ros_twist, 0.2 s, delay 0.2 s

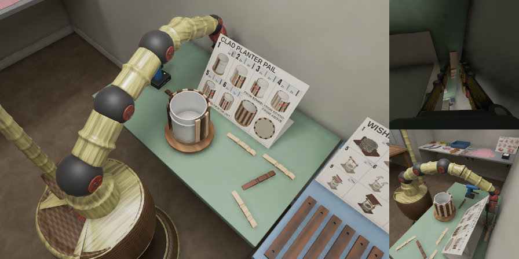R 873 30 36, 20 -56 -81, 98 4 21, 27. Base. Camera 23 -472 1001, 40 38 -83, 69 -72 0

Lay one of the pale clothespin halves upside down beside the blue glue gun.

twist: {linear: {x: 0.000, y: -0.001, z: -0.007}, angular: {x: 0.00, y: 0.00, z: 0.00}}
gripper: {position: 0.027}
cmd_vel: {linear: {x: 0.000, y: 0.000}, angular: {z: 0.00}}
